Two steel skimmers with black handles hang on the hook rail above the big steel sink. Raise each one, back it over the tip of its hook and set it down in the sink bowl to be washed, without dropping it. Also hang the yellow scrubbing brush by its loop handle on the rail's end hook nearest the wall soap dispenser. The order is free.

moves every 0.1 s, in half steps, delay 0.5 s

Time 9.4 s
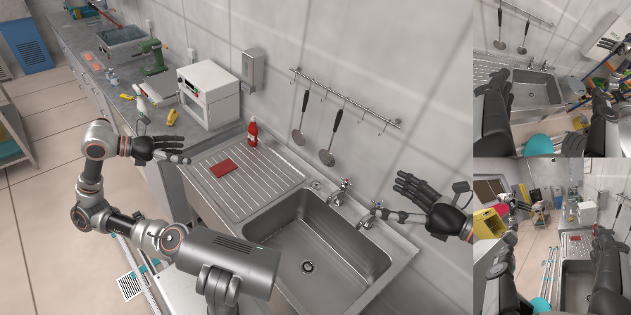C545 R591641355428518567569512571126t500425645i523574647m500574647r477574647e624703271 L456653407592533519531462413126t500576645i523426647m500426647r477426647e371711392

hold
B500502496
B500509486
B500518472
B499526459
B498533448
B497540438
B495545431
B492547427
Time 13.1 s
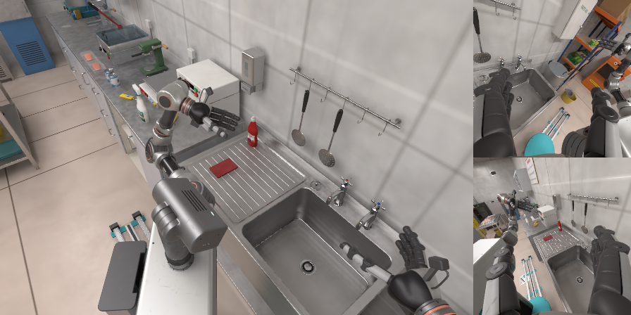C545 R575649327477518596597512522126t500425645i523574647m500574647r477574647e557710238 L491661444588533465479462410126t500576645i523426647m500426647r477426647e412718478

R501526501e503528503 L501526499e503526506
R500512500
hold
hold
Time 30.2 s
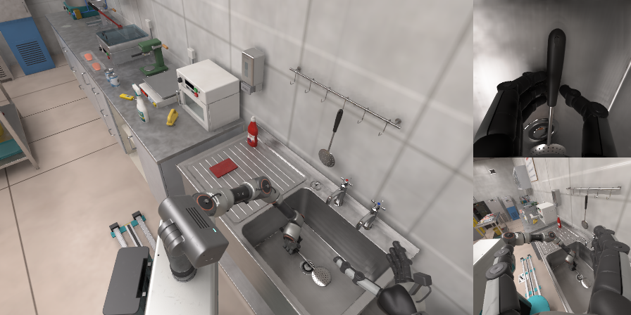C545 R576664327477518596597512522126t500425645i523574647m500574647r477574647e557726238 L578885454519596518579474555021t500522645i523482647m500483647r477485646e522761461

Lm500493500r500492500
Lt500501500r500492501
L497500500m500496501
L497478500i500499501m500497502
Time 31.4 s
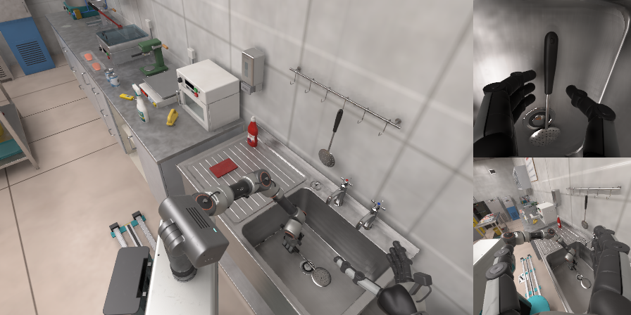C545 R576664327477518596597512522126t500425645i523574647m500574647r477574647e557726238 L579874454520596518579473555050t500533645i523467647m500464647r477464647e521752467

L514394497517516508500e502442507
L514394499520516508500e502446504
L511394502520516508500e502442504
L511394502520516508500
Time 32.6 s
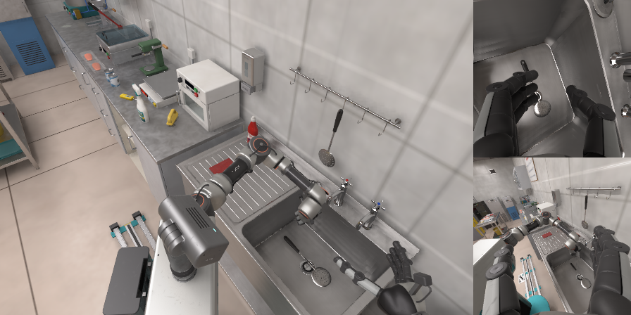C545 R576664327477518596597512522126t500425645i523574647m500574647r477574647e557726238 L586804454520587544594470515047t500533645i523469647m500468647r477469647e519714476

L502398521530520506500e484448496
L503398524531520504500
L501400523533518503500
L501404525531518501500
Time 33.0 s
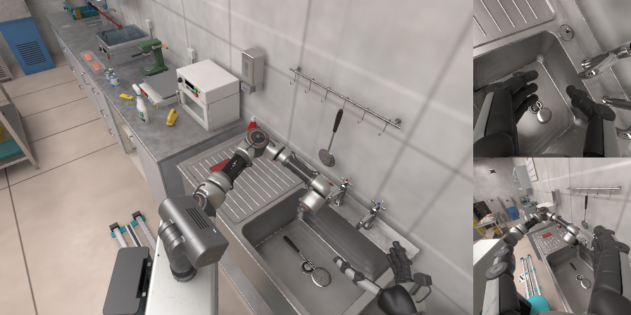C545 R576664327477518596597512522126t500425645i523574647m500574647r477574647e557726238 L587781457523579556596474497046t500533645i523469647m500468647r477469647e517702475

L501408528531520501500
L500412533531520499500e459468509
L500416535532518497500
L500422535532518494500
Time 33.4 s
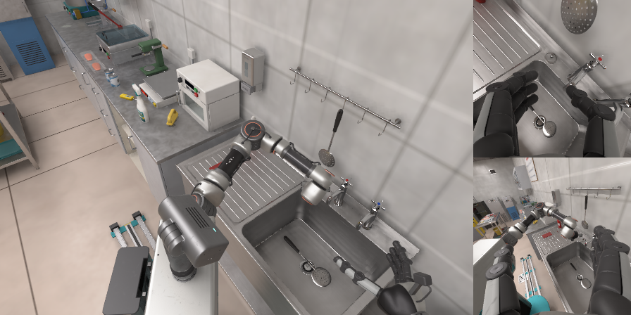C545 R576664327477518596597512522126t500425645i523574647m500574647r477574647e557726238 L588758461530566569595481477047t500533645i523469647m500468647r477469647e513692475

L502428537531520493500e452506526
L503434541529520492500e446526535
L506440546529520489500e442540539
L509448552529520486500e441556541
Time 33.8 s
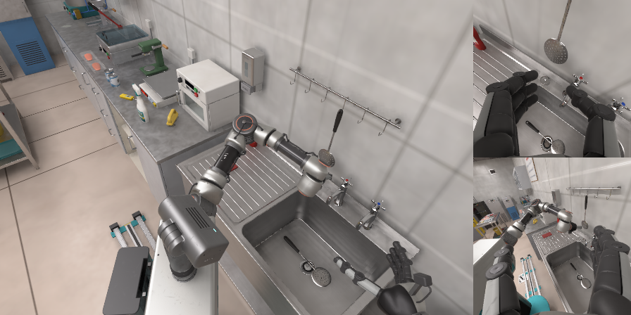C545 R576664327477518596597512522126t500425645i523574647m500574647r477574647e557726238 L588738468541550577591488459047t500533645i523469647m500468647r477469647e505685477

L515454557528522485500e440566540
L527464568525522482500e445570534
L540474575520520481500e458536519
L550488570514514488500e486480498
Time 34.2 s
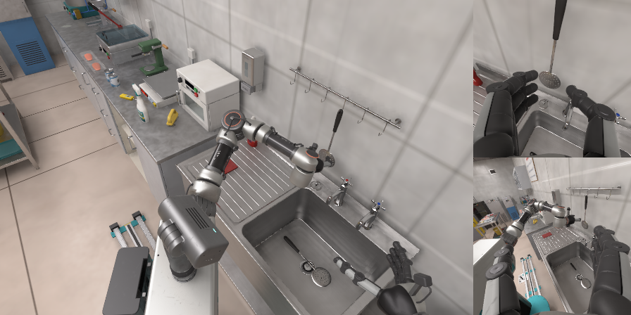C545 R576664327477518596597512522126t500425645i523574647m500574647r477574647e557726238 L589721476554530579583496445047t500533645i523469647m500468647r477469647e494686482

L554496560505508494500e515444481
L552498550503502497500e527452479
L547498543
L542502541
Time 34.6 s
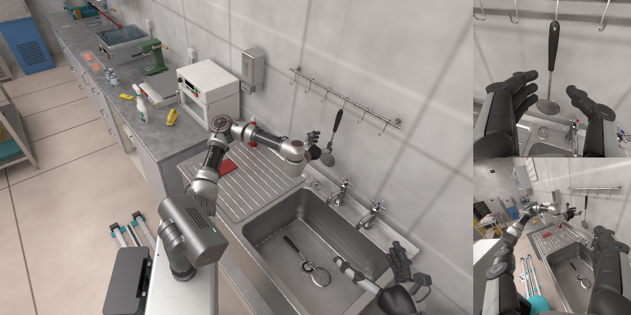C545 R575664327477518596597512522126t500425645i523574647m500574647r477574647e557726238 L593710488568508573573500432046t500533645i523469647m500468647r477469647e482698490

L536502535
L521502522
hold
hold
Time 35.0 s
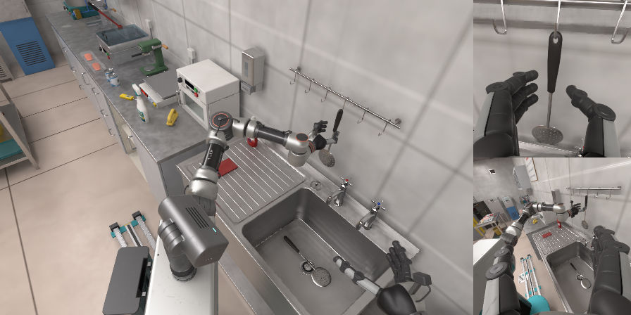C545 R576664327477518596597512522126t500425645i523574647m500574647r477574647e557726238 L604708502572499569569500428046t500533645i523469647m500468647r477469647e483691487

hold
L500502500t500497500i500503500m500503500r500503500
Lt500494500i500506500m500506500r500505500
L501502499r500505500
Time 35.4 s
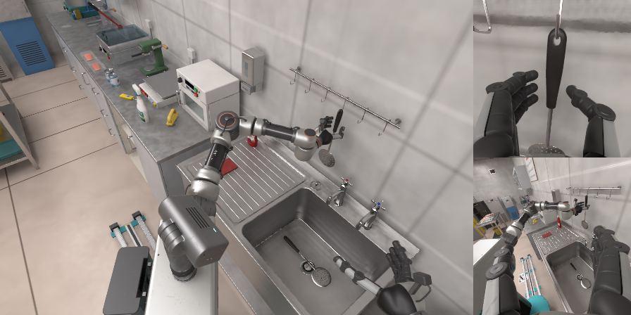C545 R576664328477518596597512522126t500425645i523574647m500574647r477574647e557726238 L611708509572499569569500428046t500533645i523469647m500468647r477469647e488689485

L500500497499502499500t500494500i500506500m500506500r500505500
Lt500494500i500506500m500506500r500505500
L500498500500500500500t500494500i500506500m500506500r500505500
L500500500t500494500i500506500m500506500r500505500
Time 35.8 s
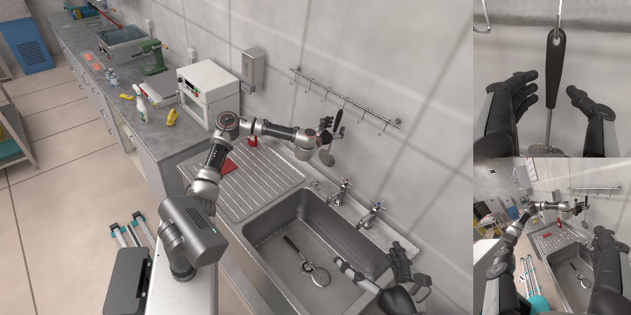C545 R575664327477518596597512522126t500425645i523574647m500574647r477574647e557726238 L611708509572499569569500428046t500532645i523469647m500469647r477470647e488689485

Lt500494500i500506500m500506500r500505500
Lt500494500i500506500m500506500r500505500
Lt500494500i500506500m500506500r500505500
Lt500499500i500501500m500506500r500505500
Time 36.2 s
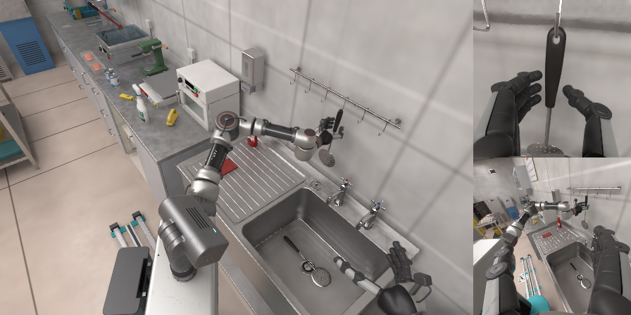C545 R576664327477518596597512522126t500425645i523574647m500574647r477574647e557726238 L611708509573499568568499427033t500526645i523476647m500476647r477476647e488690486

Lt500500499i500501499m500501499r500505500
Lr500506500
Lr500506500
L500500500499500501500t500493498i500504499m500505499r500502499
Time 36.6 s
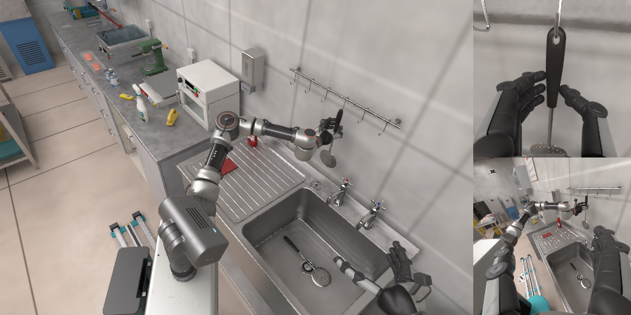C545 R576664327477518596597512522126t500425645i523574647m500574647r477574647e557726238 L611708509573499569569500427020t500520645i523482647m500482647r477481647e488689486

L494496497496500507500t500485495i500508498m500508498r500504498e492502503
L485492492492500512500t500479492i500511497m500511497r500507496e486504506
L481490488487500518500t500478491i500511496m500511496r500509496e482506508
L480490487485500522500t500480491r500510495e482508508
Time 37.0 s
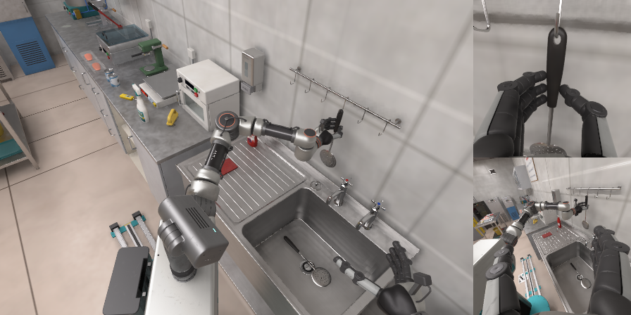C545 R576664327477518596597512522126t500425645i523574647m500574647r477574647e557726238 L611708509573499569569499427019t500521646i523483647m500484647r477486647e488689486

L478490485484500523500m500512496r500510496e486508506
L481488485481500526500e494504503
L484488485481500526500e500502500
L484488488481500526500e506496497
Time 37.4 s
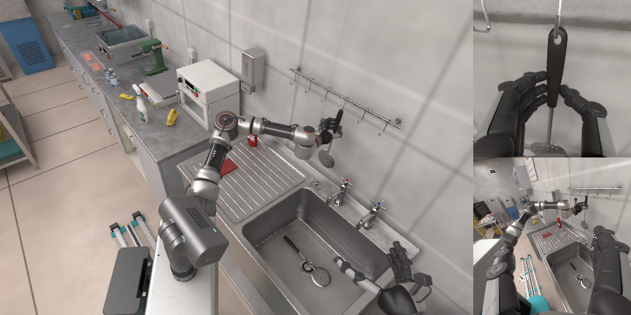C545 R576664327477518596597512522126t500425645i523574647m500574647r477574647e557726238 L609708508573505569569500427016t500519645i523484647m500485647r477486647e486690486

L484486488481500526500e510494495
L485484489480500525500e515496495
L487484491480500525500e521492492
L487482491480500528500
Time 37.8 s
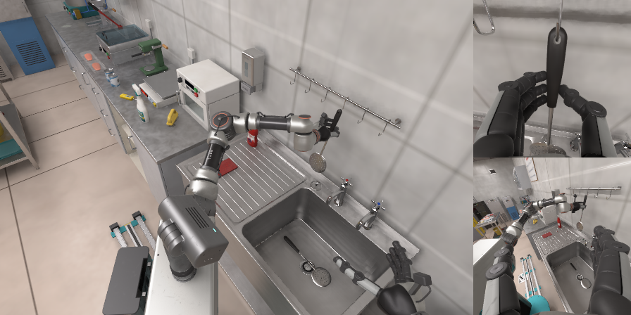C545 R575664327477518596597512522126t500425645i523574647m500574647r477574647e557726238 L605706505570526567569503427015t500519645i523484647m500485647r477487647e484691487

L488482489481500526500
L490480491481500526500
L488478492481500526500
L490478493481500526500
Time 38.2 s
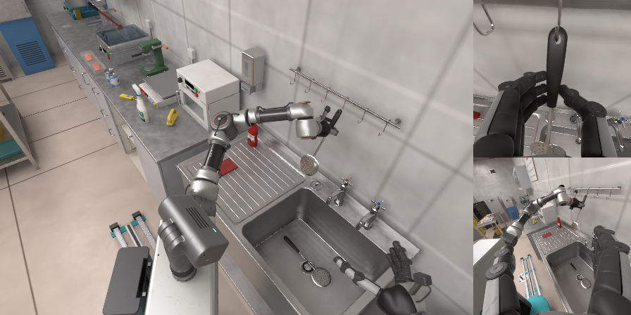C545 R575664327477518596597512522126t500425645i523574647m500574647r477574647e557726238 L601703502563548562568506427015t500519645i523484647m500485647r477487647e486691487

L493480493483500525500
L494480495484500523500
L493480496484498523500
L493478496484498523500
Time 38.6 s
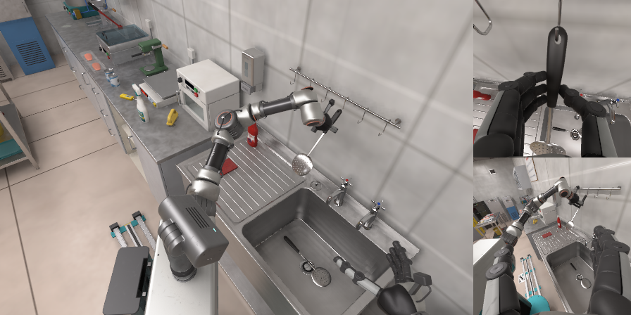C545 R576664327477518596597512522126t500425645i523574647m500574647r477574647e557726238 L598700500551568553566508425015t500519645i523484647m500485647r477487647e491686483

L496478496484500521500
L496478496487500518500
L497478497491500516500
L497476497492500512500
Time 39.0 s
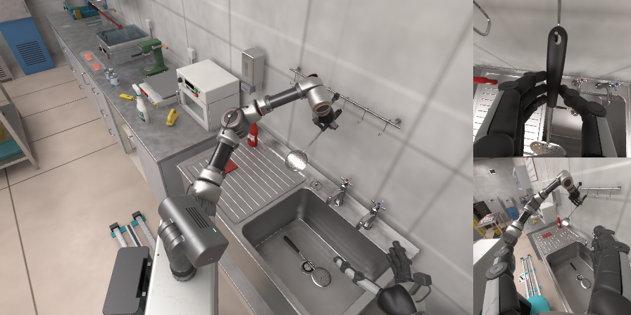C545 R576664327477518596597512522126t500425645i523574647m500574647r477574647e557726238 L596696498537582542564510424015t500519645i523484647m500485647r477487647e498680478

L497478497496500507500
L497482497t500481492i500510497m500513495
L496482499
L493480496503500497500
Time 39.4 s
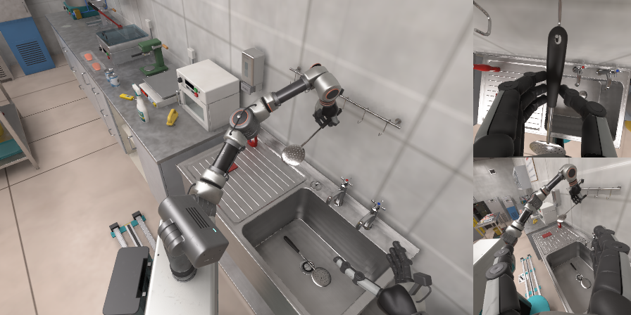C545 R576664327477518596597512522126t500425645i523574647m500574647r477574647e557726238 L595692497524592532563511423015t500519645i523484647m500485647r477487647e506675470

L484480488505498494500e464490513
L475484483505498491500e452494526
L480490487504500493500e464498521
L491496495
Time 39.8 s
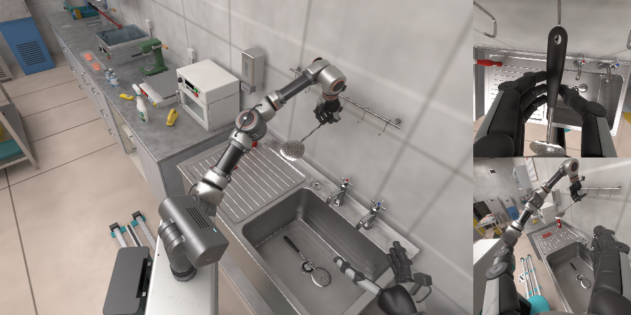C545 R576664327477518596597512522126t500425645i523574647m500574647r477574647e557726238 L594687496518594529562512422015t500519645i523484647m500485647r477487647e512672465

hold
hold
hold
hold
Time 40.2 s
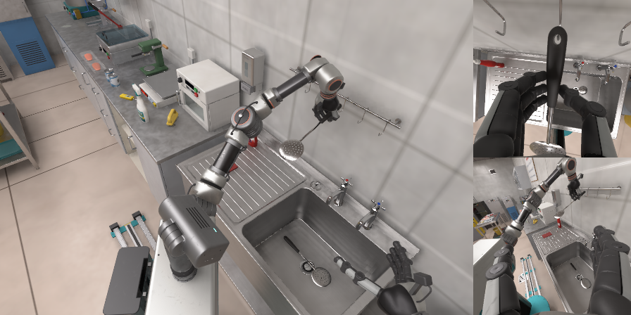C545 R576664327476518596597512522126t500425645i523574647m500574647r477574647e557726238 L591683494522592532563512423015t500519645i523484647m500485647r477487647e506670467

L496498499
L496498499
L499498499
hold
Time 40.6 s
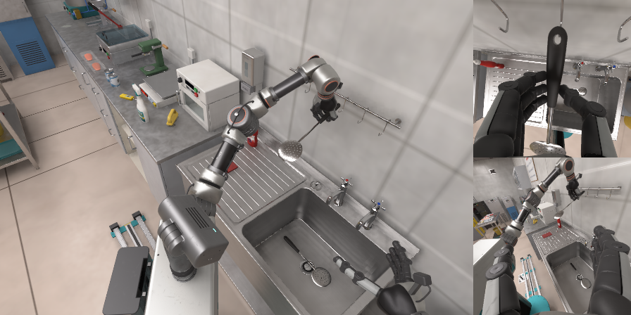C545 R576664327477518596597512522126t500425645i523574647m500574647r477574647e557726238 L590683494524592533563511423015t500519645i523484647m500485647r477487647e504670468

hold
hold
L479520497497492500500
L459542492494484500500
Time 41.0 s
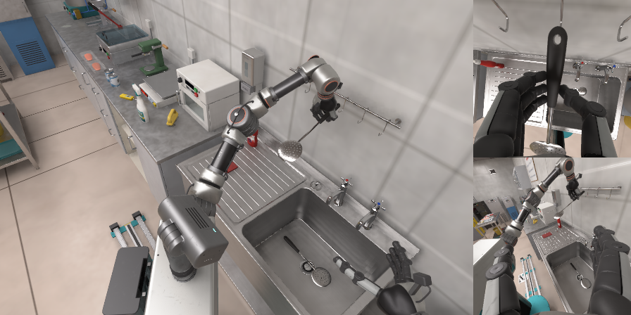C545 R575664327477518596597512522126t500425645i523574647m500574647r477574647e557726238 L590683493524592533563511423015t500519645i523484647m500485647r477487647e504670469

L443560488491478498500
L437574483489472498500
L438584476487470496500
L446588467488470495500
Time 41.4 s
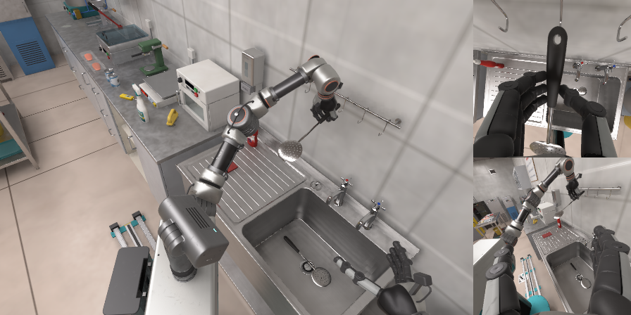C545 R576664327477518596597512522126t500425645i523574647m500574647r477574647e557726238 L590683493524592533563511423015t500519645i523484647m500485647r477487647e504670468

L453590460490470493500m500514494
L458592457488470492500e459550530
L465594455490470491500e466550526
L471594455490472491500e475550521
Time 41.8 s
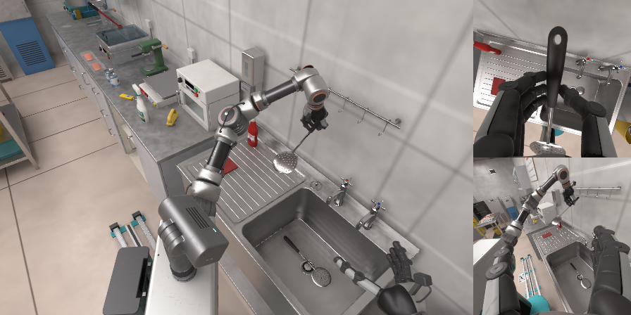C545 R575664327476518596597512522126t500425645i523574647m500574647r477574647e557726238 L579695490520593532574506433015t500519645i523484647m500485647r477487647e493678479

L477596454490474491500e480546517
L481598453490474491500
L486598452490476491500
L489596452492476490500
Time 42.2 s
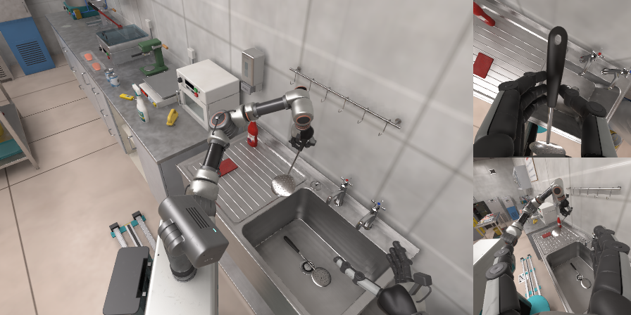C545 R576664327477518596597512522126t500425645i523574647m500574647r477574647e557726238 L568715482519594530587497451015t500519645i523484647m500486647r477487647e483690487

L491596454492478490500
L491598454492480490500
L492600458492480490500
L494600459492482490500e516526501
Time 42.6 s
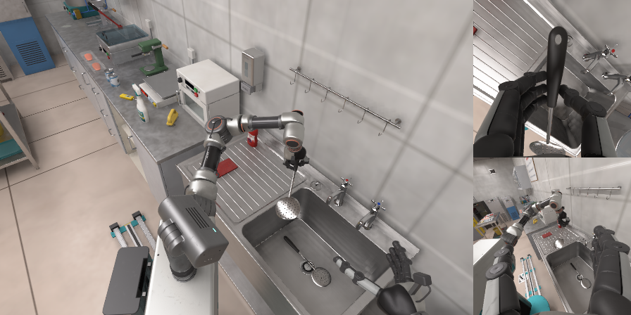C545 R575664327477518596597512522126t500425645i523574647m500574647r477574647e557726238 L563735472521594529595488471015t500519645i523484647m500486647r477487647e478700491

L497598459493484493500
L497600462493484493500
L497600465493486493500
L496602466493486493500e539524490
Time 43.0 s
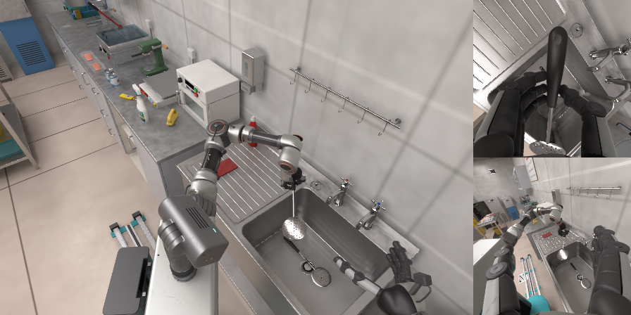C545 R576664327477518596597512522126t500425645i523574647m500574647r477574647e557726238 L561757462523593528597480488015t500519645i523484647m500486647r477487647e479706492

L497602468494486495500
L496602469494488495500
L496602472494490495500
L495604476493490496500
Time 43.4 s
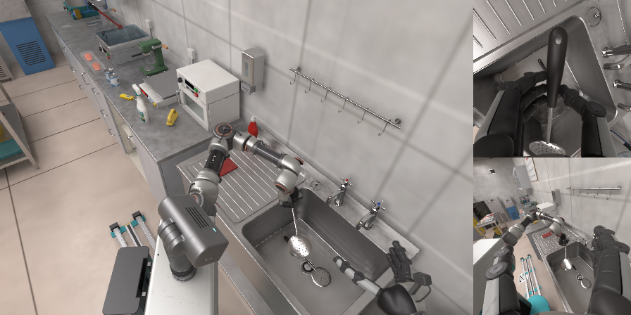C545 R576664327477518596597512522126t500425645i523574647m500574647r477574647e557726238 L561779453525593528596474502015t500519645i523484647m500486647r477487647e485709491

L495604479493490496500e549532479
L493604480494492497500e550536475
L492604482493492499500e546542474
L492606485493494499500
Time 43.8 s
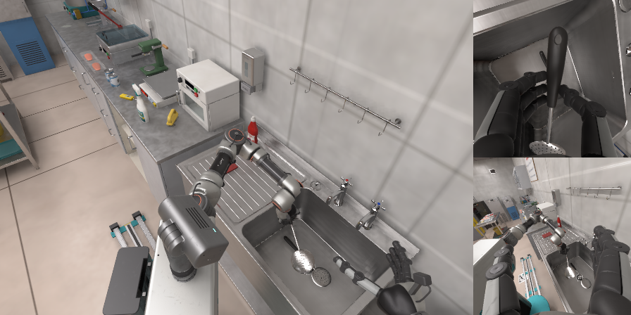C545 R576664327476518596597512522126t500425645i523574647m500574647r477574647e557726238 L560802446526593527594470513015t500519645i523484647m500486647r477487647e495714488

L491606489493494499500
L490604491493494502500
L494602495493496502500e526556472
L496600499490498502500t500482493i500509497m500515493r500511495e523550472
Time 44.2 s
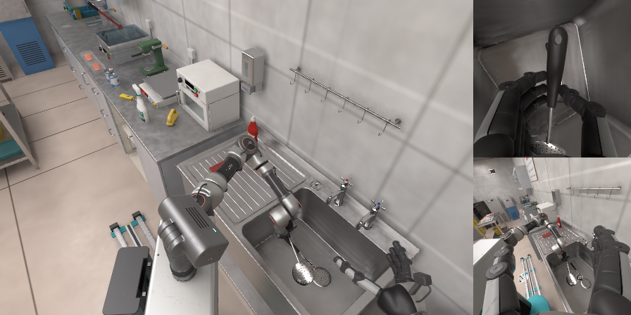C545 R575664327477518596597512522126t500425645i523574647m500574647r477574647e557726238 L559825441526593525592468521015t500519645i523484647m500486647r477487647e507722483

L499598501489500503500
L500594503490500505500
L502580504492500503500
L501564501493500502500e509538476
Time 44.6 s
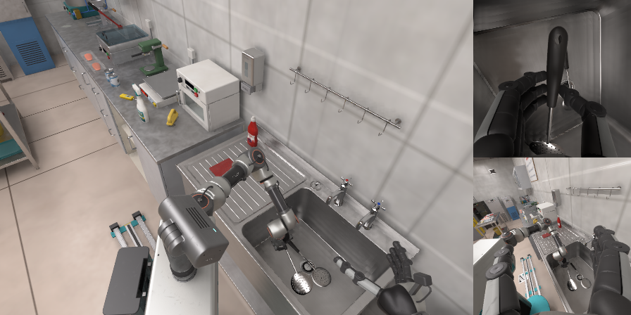C545 R576664327477518596597512522126t500425645i523574647m500574647r477574647e557726238 L557848438524595522591470528015t500519645i523484647m500486647r477487647e514734477

L501544501494500500500e505528483
L500530500e502520489
L500526500497502497500e500518492
L499524501e501516490
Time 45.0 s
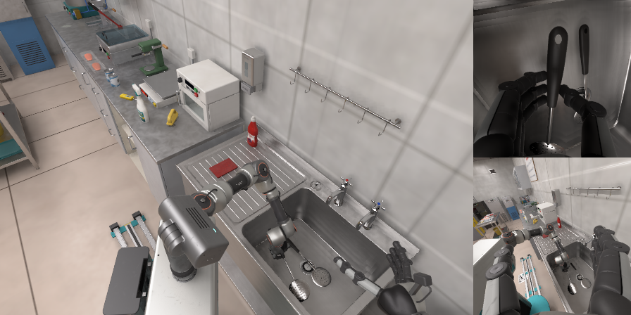C545 R576664327477518596597512522126t500425645i523574647m500574647r477574647e557726238 L556870438521596516592475531015t500519645i523484647m500486646r477487646e519746471

L501514501499500499500
Lm500513494r500509496
hold
hold
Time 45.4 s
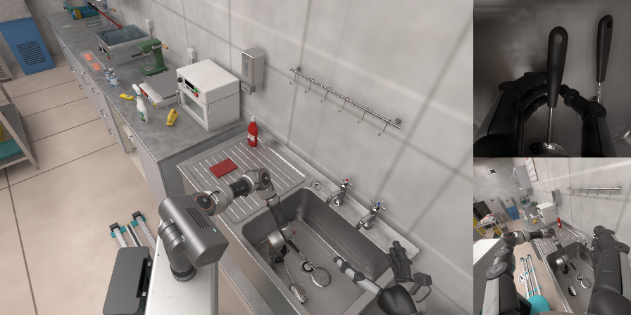C545 R576664327477518596597512522126t500425645i523574647m500574647r477574647e557726238 L556881438520597512592477532015t500519645i523485647m500486646r477487646e521753466

hold
hold
L501500501
Li500508498r500508497
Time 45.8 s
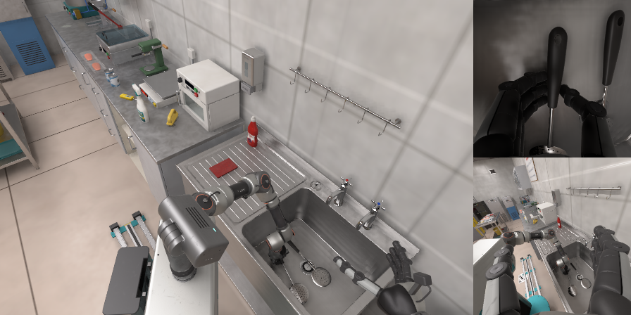C545 R576664327477518596597512522126t500425645i523574647m500574647r477574647e557726238 L556885438521597511592477532015t500520646i523485647m500487646r477488646e521755465

hold
L500500500
hold
Lt500485494i500506498m500510496r500506498
L500500500t500495498i500502499m500504499r500502499
Lt500501500i500499500m500499500r500499500
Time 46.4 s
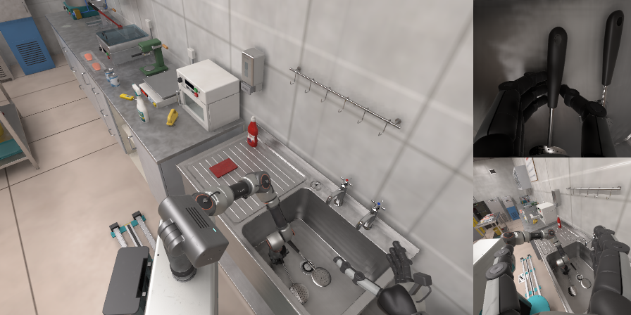C545 R576664327477518596597512522126t500425645i523574647m500574647r477574647e557726238 L556885438521597511592476532015t500520646i523485647m500486646r477488646e521755465

Lt500501500i500499500m500499500r500499500
Lt500501500i500498500m500498500r500498500
Lt500502500i500497500m500498500r500498500
Lt500505500i500493500m500494500r500493500
Lt500510499i500489499m500488500r500487500
Lt500514499i500484499m500484500r500482500
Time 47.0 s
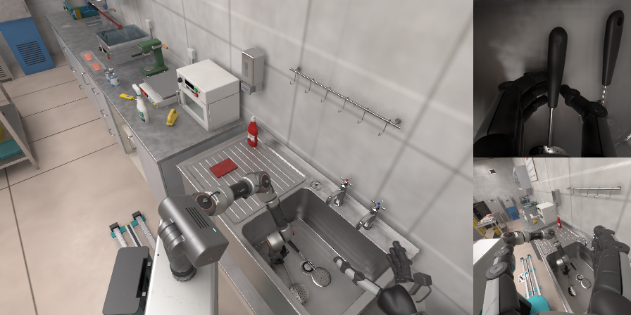C545 R576664327477518596597512522126t500425645i523574647m500574647r477574647e557726238 L556885438521597511592476532018t500521646i523484647m500485646r477487646e521755465

Lt500510499i500484499m500487500
Li500486500m500489501r500486501
Li500490500m500491501r500489501
L497500500m500492501r500490502
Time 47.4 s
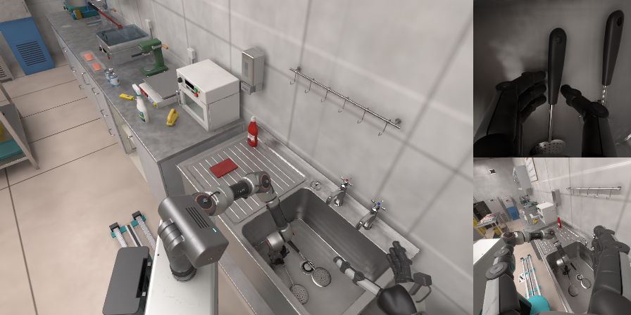C545 R575664327477518596597512522126t500425645i523574647m500574647r477574647e557726238 L556885438521597511592476532025t500524646i523480647m500482646r477483646e521755465

L497478500m500493501r500491502
L500448500i500499501m500495501r500492502e476474535
L500418500i500504501m500501500r500501500
L499400499500502497500i500505500m500503499r500504499
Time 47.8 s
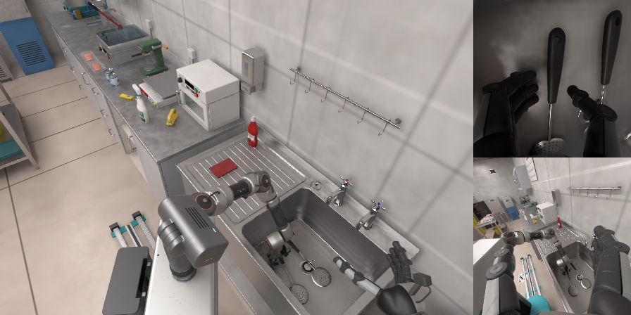C545 R575664327477518596597512522126t500425645i523574647m500574647r477574647e557726238 L557884438521597511592476532048t500535645i523465646m500469646r477470645e521755465

L498392496500506494500i500505500r500505499
L495392493500510492500m500502500r500504500e464434543
L497392492500510492500m500501500r500502500
L497394492500512492500
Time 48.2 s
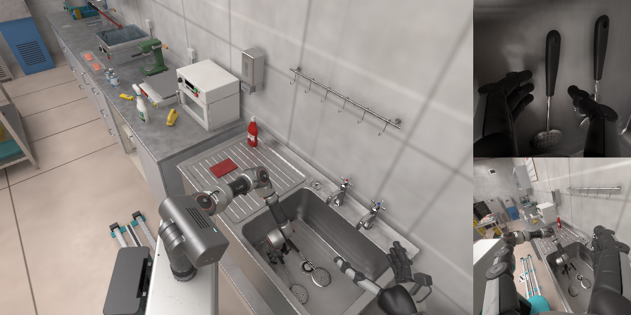C545 R576664327477518596597512522126t500425645i523574647m500574647r477574647e557726238 L556876438521597511592477532055t500535645i523460646m500462647r477460648e518752469

L495394490500512492500
L495392493500512492500
L497392494501514493500e447456525
L498392493502514491500e447460522
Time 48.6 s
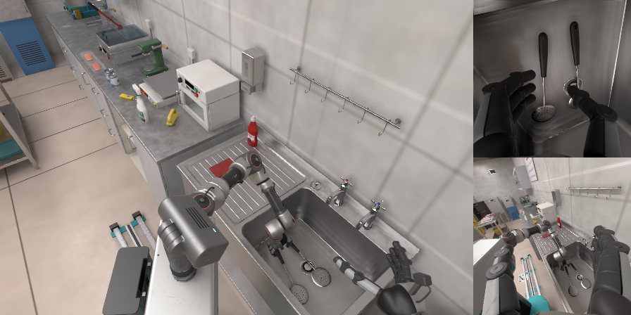C545 R575664327477518596597512522126t500425645i523574647m500574647r477574647e557726238 L556853437527596509592472527053t500535645i523465646m500465646r477465647e510739479

L500392492502514491500e446466521
L500392492501514493500
L500392494501516493500
L501392496504516493500
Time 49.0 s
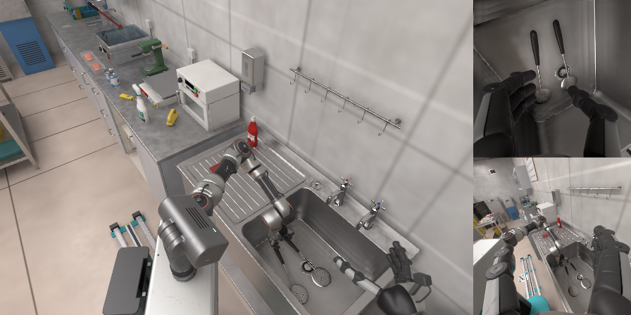C545 R575664327477518596597512522126t500425645i523574647m500574647r477574647e557726238 L555829435534594506592466519052t500535645i523466646m500465646r477466647e498728487

L501394496504516493500
L503394494505518494500
L504392496505518494500
L507392498505520494500
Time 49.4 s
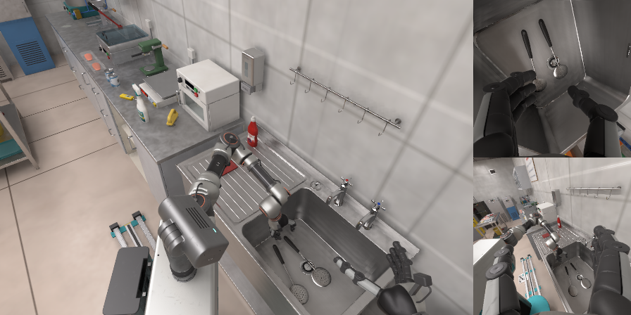C545 R576664327477518596597512522126t500425645i523574647m500574647r477574647e557726238 L555806433540592504591460508052t500535645i523466646m500465646r477466647e486721491

L508392500507522495500
L511392499511522497500
L513392501513524498500
L516392501513526498500e517468494
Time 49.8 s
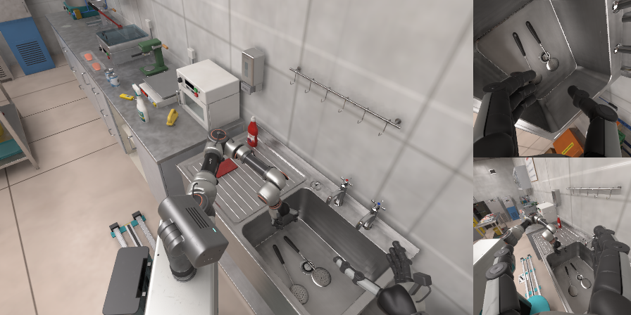C545 R575664327477518596597512522126t500425645i523574647m500574647r477574647e557726238 L555783432545589502589455495052t500535645i523466646m500465646r477466647e476718493

L520396505517528499500
L520406508518528501500
L519430506516522501500
L514452505513516501500
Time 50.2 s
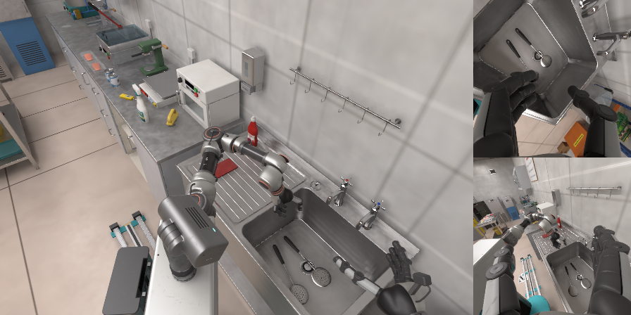C545 R575664327477518596597512522126t500425645i523574647m500574647r477574647e557726238 L557759432548588500586453478052t500535645i523466646m500465646r477466647e473716494

L509476502507508501500
hold
hold
hold
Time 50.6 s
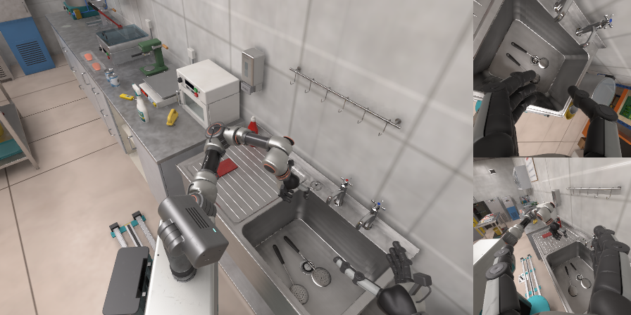C545 R575664327477518596597512522126t500425645i523574647m500574647r477574647e557726238 L561738433548588501579457456052t500535645i523466646m500465646r477466647e478709492

B500501500
B498504501
B495508503
B492512504
B489516506
